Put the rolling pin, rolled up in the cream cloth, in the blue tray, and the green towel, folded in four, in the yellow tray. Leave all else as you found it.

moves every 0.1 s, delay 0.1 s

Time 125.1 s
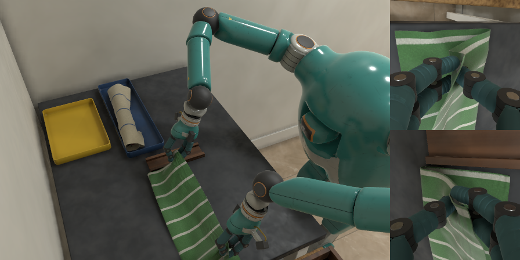C542 R483716453464592483583540538000t500493646i512504647m488504648e511637534 L521716370464592484416461462000t500506646i512496647m488496648e599632342

R499500500
hold
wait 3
R504507502 L504507501499500501500
R509514503500500501500 L508515502499500502500
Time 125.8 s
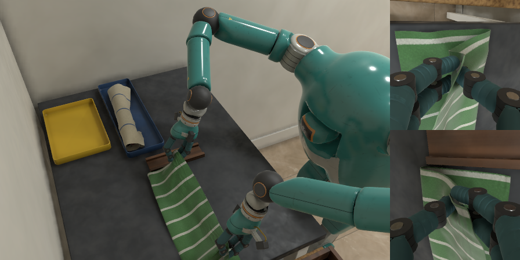C542 R483716453464592483583540538000t500493646i512504647m488504648e511637533 L521716370464592484416461462000t500506646i512496647m488496648e599632342

R511518504499500502500 L510518503
R510517503499500502500 L510518503499500502500
R510517503499500502500 L510518503499500502500
R510516503 L509517503500500502500
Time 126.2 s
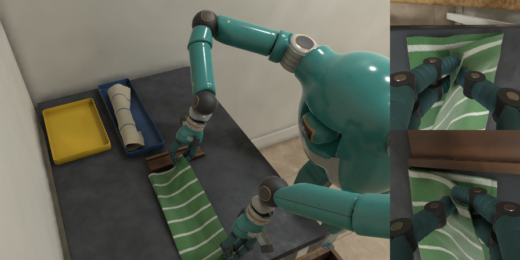C542 R487723454462591482583542538000t500493646i512504647m488504648e510640534 L525723371462591482418458462000t500506646i512496647m488496648e599635341

R506510502499500501500 L506510501
hold
hold
hold
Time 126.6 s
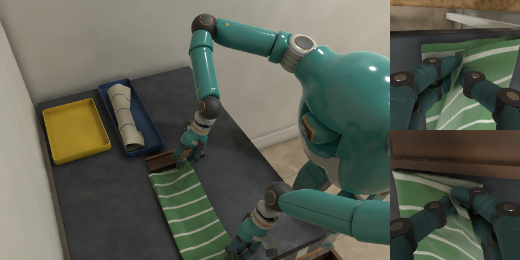C542 R489727455460590481582544537000t500493646i512504647m488504648e509643534 L528727372460590482418456462000t500506646i512496647m488496648e600638340

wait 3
R500499501t500507496i500496497m500493496 Lt500492496i500505497m500508496
R500499502t500493499i500510500m500508499 L501500499t500503498i500495499m500497498
R500499502t500476500i500522500m500519499 L502499499t500514499i500484500m500484499
R500500502t500471500i500527500m500525499 L502499499t500518500i500480500m500481499
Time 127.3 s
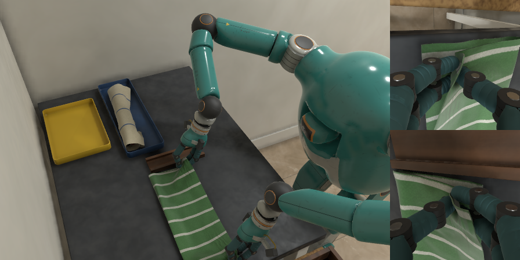C542 R489727456460590481582544537000t500492645i512506646m488505647e510643535 L528727371460590482418456462000t500507646i512496646m488495648e600638340

R500499502i500523500m500524500 L502499499t500515501m500483500
R501499502m500516499 L502499498m500491500
R501499502
R501498503m500504500 L502498499m500499500
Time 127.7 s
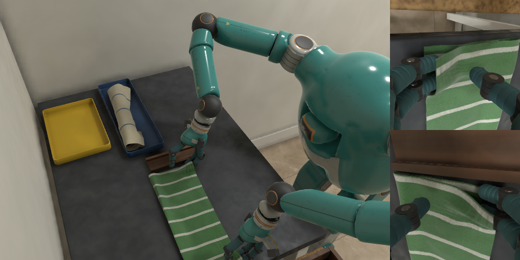C542 R489726456460590481582544537048t500465646i512531647m488530647e510643536 L529727371460590482418456462029t500524646i512478646m488478647e601638339

R503492504 L506492500e504492500
R507484506 L510484502499500500500
R512475507 L514475503
R515472507500502499500 L517471503500500499500
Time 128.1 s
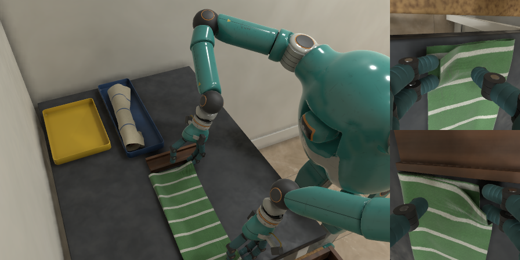C542 R491722458460590481582544537055t500464645i512535647m488536647e511640538 L531723371460590482418456463032t500525646i512476646m488476647e604635339

R513472498497510496500 L514468500501500498500
R510479489495519492500 L511471496502500495500
R505486476492530488500 L506474490503500492500
R502492467491539485500 L502476486504500491500
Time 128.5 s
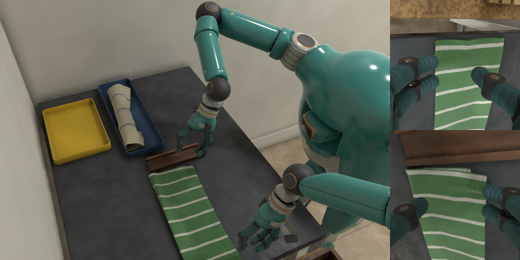C542 R497712458463591483589540523055t500464645i512535647m488536647e513635539 L537710371463591483417459462032t500525646i512476646m488476647e612629337

R501495463491543484500e492499458 L501477484505500490500
R502495462492544485500e494500457 L501477484504500490500
R502494462494544486500e497501457 L501477485504500490500e502493503
R502495463495545487500e499503457 L501479485504500490500e499490505
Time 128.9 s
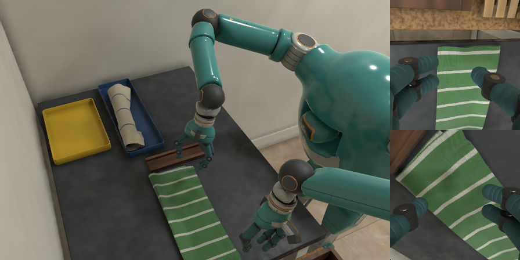C542 R498708443477597490590518461055t500463645i512535647m488536647e509635522 L538700365476597489412474460032t500525646i512476646m488476647e616626337

R501493462497546488500e502502457 L500476485504500491500e498492504
R501496462499546488500e504505455 L501479484504500490500e496496503
R501495462500546489500e507504454 L501479484505500490500
R501495465501543491500 L501479486504500491500
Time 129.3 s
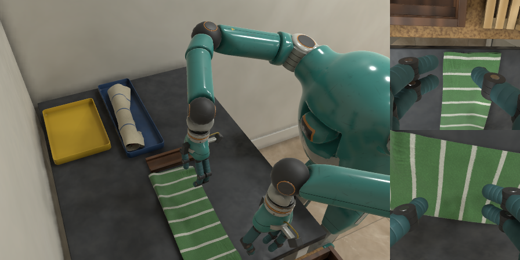C542 R500706426492600497547501412055t500463645i512535647m488536647e510636502 L540691358491600496410490459032t500525646i512476646m488476647e615623339

R501497479501526495500 L501487492502500494500
R500500493501509498500
L500500500
hold
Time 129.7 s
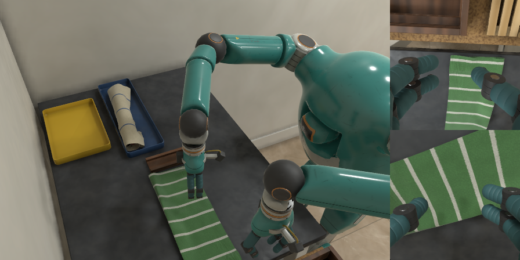C542 R500705417501600500508500400055t500464645i512535647m488536647e513638490 L540685355500600500409500458032t500525646i512476646m488476647e613622340

hold
B500497504
B501491510
B502485517
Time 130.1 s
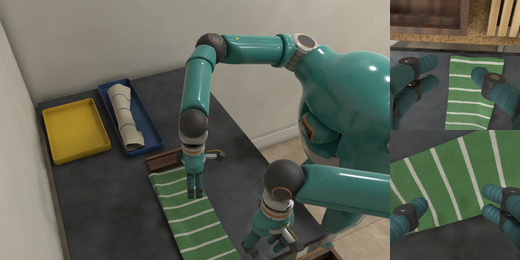C542 R500705416500600500508500400055t500463645i512535647m488536647e512638490 L540685354500600500409500458032t500525646i512476646m488476647e613622341

B503480523
B504475528
B505471533
B505468537
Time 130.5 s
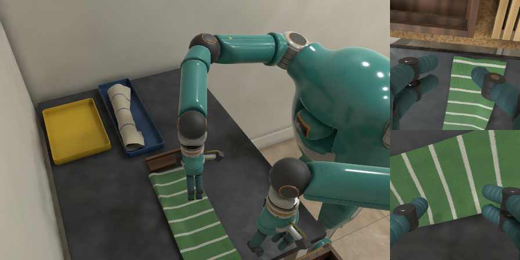C542 R500705415500600500514500401055t500463645i512535647m488536647e507638489 L543685356500600500412500453032t500525646i512476646m488476647e617622347

B506466540
B506465541
R500500500 B506465541
B506466539
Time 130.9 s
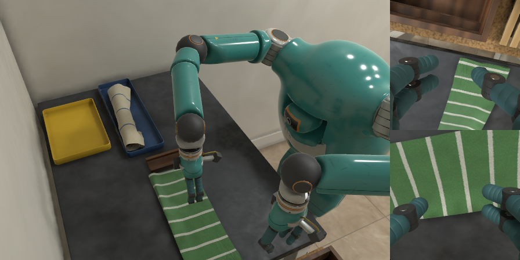C542 R498705412500600500527500404055t500464645i512535647m488536647e497638487 L549685359500600500418500442032t500525646i512476646m488476647e624622358

B505468537
B505471534
B504475529
B503480523
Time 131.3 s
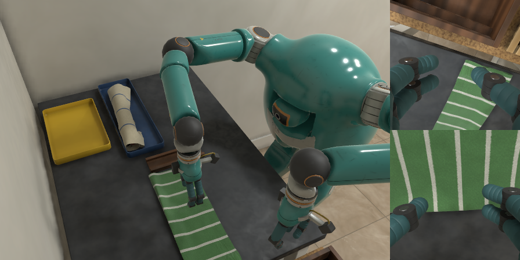C542 R498705410500600500536500407055t500464645i512535647m488536647e488638483 L553685362500600500425500434032t500525646i512476646m488476647e628622370

B502486516
B501492510
hold
hold
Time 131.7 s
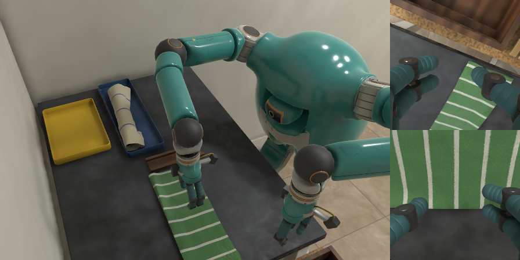C542 R497705408500600500542500409055t500464645i512535647m488536647e483638481 L556685364500600500429500429032t500525646i512476646m488476647e630622375

hold
hold
hold
R501516500500501500500
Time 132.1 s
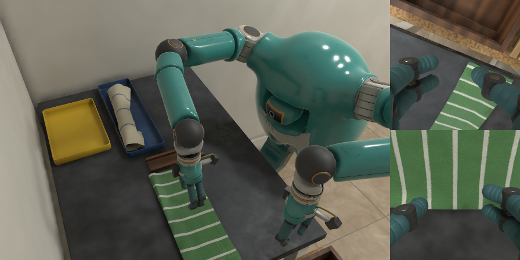C542 R498705408500600500542500409055t500464645i512535647m488536647e484638481 L557685363500600500429500429032t500525646i512476646m488476647e630622375

R502532500
R502539500500501500500
R501536499499502500500
R501534499e501515495
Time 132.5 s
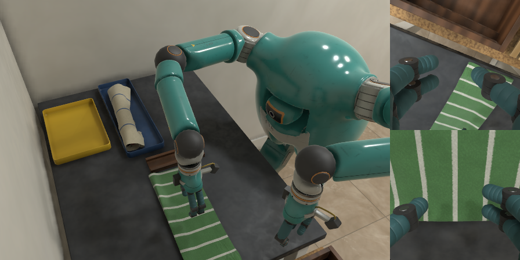C542 R498716408500600500541500409055t500464645i512535647m488536647e483644480 L556685364500600500429500429032t500525646i512476646m488476647e630622375

R501530500500501500500
R501525500
R500519500
R500511500
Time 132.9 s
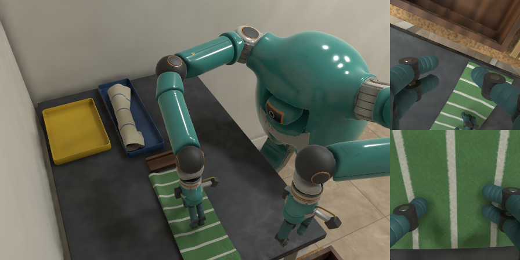C542 R498729408500600500539500408055t500464645i512535647m488536647e483650478 L556685364500600500429500429032t500525646i512476646m488476647e630622375

hold
hold
Ri500502500
Rt500504500i500497501m500497501
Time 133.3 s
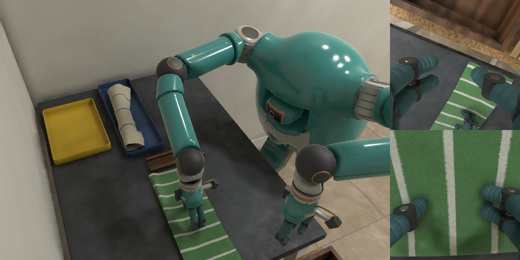C542 R499730407501600499539499408054t500463645i512534646m488534646e483651479 L557685364500600500429500429032t500525646i512476646m488476647e630622375

R500504502t500505500i500496501m500495501
R501503502t500505500i500496500
Rt500505500i500495500m500495500
Rt500505500i500495500m500495500
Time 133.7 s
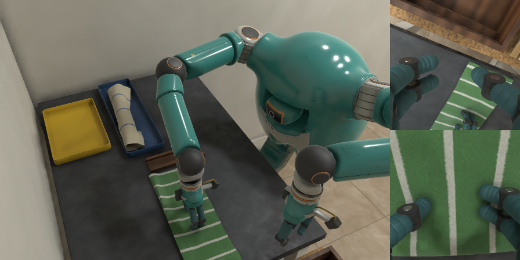C542 R499730407501600499539498408047t500468646i512531646m488532647e483651479 L557685364500600500429500429032t500525646i512476646m488476647e630622375

Rt500505500i500495500m500495500
Rt500505500i500495500m500495500
Rt500505500i500495500m500495500
Rt500505500i500495500m500495500
